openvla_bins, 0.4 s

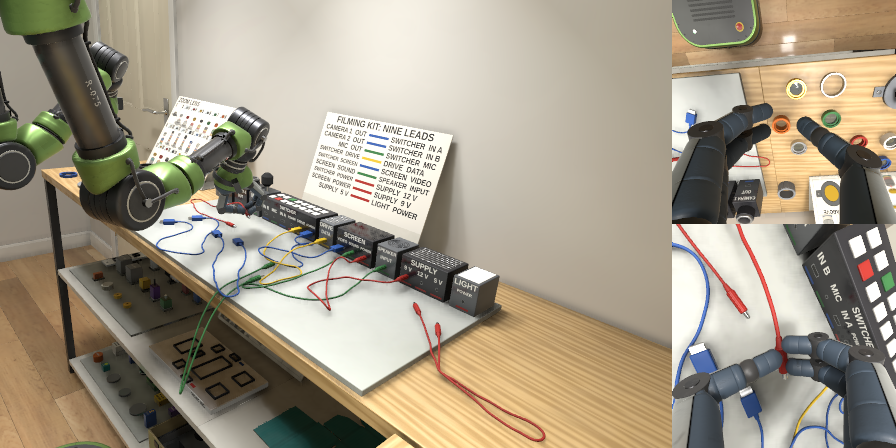R -222 -29 1196, 16 69 71, 90 -39 18, 1, tips 0 -10 127, 12 7 131, -12 8 130. L -614 -207 1290, -8 94 33, -56 -31 77, 24, tips 0 21 146, 12 -19 147, -12 -20 147. Base. Camera 447, 7 -94 -33

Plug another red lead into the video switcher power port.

137 131 126 143 79 68 0 128 127 128 128 128 128 128 128 128 128 128 128 128 128 128 49 128 128 128 128 128 128 128 128 128 128 128 128
